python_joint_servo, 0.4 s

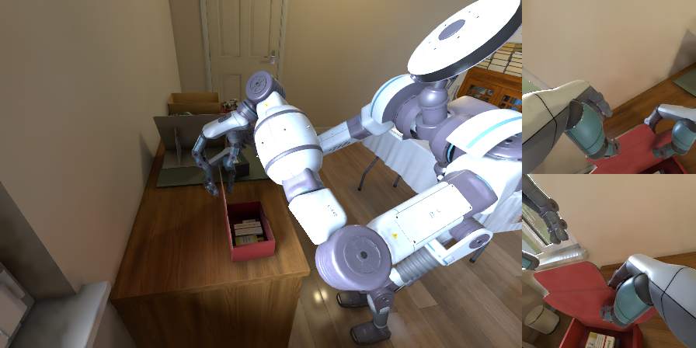R joints 63 31 -23 105 66 -65 49, 774 -62 173, -11 80 -58, 99 9 -7, 21, tips 22 37 153, 29 78 155, 6 78 155. L joints 104 23 -56 106 38 -107 63, 780 -2 328, 9 1 -100, -99 -9 -9, 52, tips 21 -22 153, 30 -94 154, 6 -94 154. Torso joints 401. Base. Camera 752 654 726, -13 -82 -56, -99 13 4
right.servo_j([1.101, 0.542, -0.395, 1.828, 1.157, -1.127, 0.848])
right.gripper.move(0.021)
right.move_thumb(0.022, 0.037, 0.153)
right.move_index(0.029, 0.078, 0.155)
right.move_middle(0.006, 0.078, 0.155)
left.servo_j([1.821, 0.398, -0.972, 1.848, 0.668, -1.872, 1.098])
left.gripper.move(0.052)
left.move_thumb(0.021, -0.022, 0.153)
left.move_index(0.030, -0.094, 0.154)
left.move_middle(0.006, -0.094, 0.154)
torso.move(0.401)
base.move(0.000, 0.000, 0.000)

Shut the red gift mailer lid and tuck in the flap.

right.gripper.move(0.008)
right.move_thumb(0.022, 0.043, 0.153)
right.move_index(0.029, 0.070, 0.155)
right.move_middle(0.006, 0.070, 0.155)
left.move_thumb(0.022, -0.022, 0.153)
